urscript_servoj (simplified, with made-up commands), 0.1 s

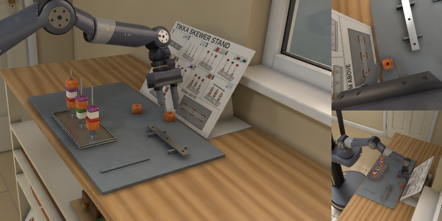R joints 2 74 27 -24 77 -92, 733 -107 57, 3 -40 -92, -100 -9 1, 43. Torso joints 532. Base. Camera 56 -1072 585, 51 75 -42, 84 -54 6
servoj([0.0279, 1.2894, 0.4759, -0.4214, 1.3505, -1.6026])
rq_move(156)
set_torso([0.532])
set_base([0.000, 0.000, 0.0000])

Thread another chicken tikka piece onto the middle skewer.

servoj([0.0274, 1.3094, 0.4792, -0.4236, 1.3320, -1.5887])
set_base([0.000, 0.000, -0.0004])
